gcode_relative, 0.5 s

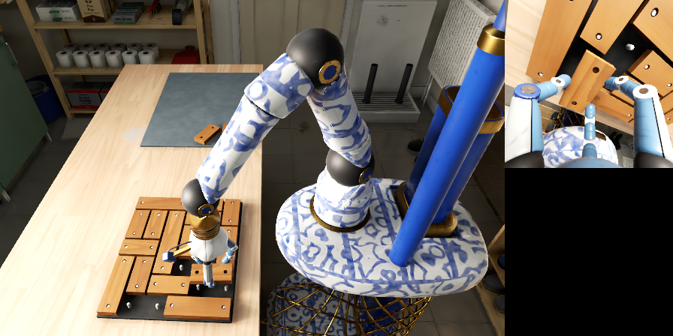R 388 172 60, 0 -1 -100, 2 -100 1, 56, tips 0 -39 147, 29 19 146, -28 19 146. Base. Camera 273 640 822, 2 -73 -68, -100 -2 -1

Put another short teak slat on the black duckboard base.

G91 G1 X0.6 Y14.0 Z-6.8 A0.1 B0.4 C-1.8 S40.8
